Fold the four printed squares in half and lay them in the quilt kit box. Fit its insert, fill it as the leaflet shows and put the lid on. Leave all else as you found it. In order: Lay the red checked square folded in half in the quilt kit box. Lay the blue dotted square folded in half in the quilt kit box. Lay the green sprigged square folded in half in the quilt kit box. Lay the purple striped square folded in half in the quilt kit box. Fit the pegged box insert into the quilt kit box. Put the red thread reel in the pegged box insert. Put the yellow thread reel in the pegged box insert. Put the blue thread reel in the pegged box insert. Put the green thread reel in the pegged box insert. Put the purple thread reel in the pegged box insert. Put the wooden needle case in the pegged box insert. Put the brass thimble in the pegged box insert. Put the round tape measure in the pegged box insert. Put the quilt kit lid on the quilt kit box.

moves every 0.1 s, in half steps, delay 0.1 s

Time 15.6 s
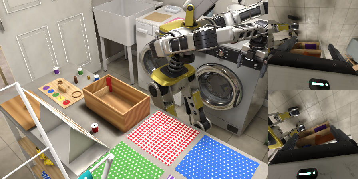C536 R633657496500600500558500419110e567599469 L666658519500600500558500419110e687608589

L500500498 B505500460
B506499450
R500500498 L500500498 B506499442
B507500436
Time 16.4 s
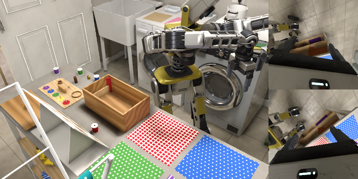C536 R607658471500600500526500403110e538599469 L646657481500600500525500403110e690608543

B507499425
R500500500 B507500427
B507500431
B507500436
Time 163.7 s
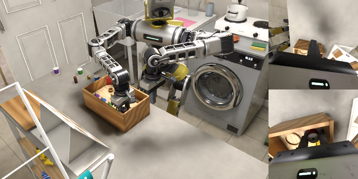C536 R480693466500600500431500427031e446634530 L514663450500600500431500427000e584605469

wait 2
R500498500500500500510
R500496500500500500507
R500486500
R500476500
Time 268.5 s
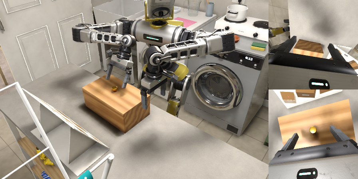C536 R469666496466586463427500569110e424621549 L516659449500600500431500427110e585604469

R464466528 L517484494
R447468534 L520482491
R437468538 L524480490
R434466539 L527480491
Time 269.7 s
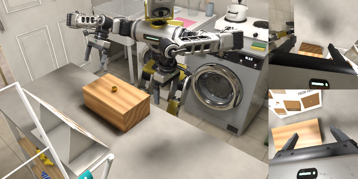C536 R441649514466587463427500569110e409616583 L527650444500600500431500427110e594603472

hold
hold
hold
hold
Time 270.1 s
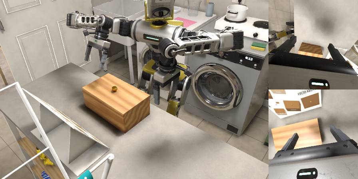C536 R442649514466586464427500569110e409616583 L528650444500600500431500427110e594603472

hold
hold
hold
hold
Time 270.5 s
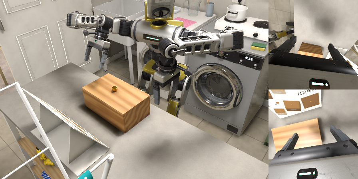C536 R442649514465586464427500569110e409616583 L528650444500600500431500427110e594603472

done
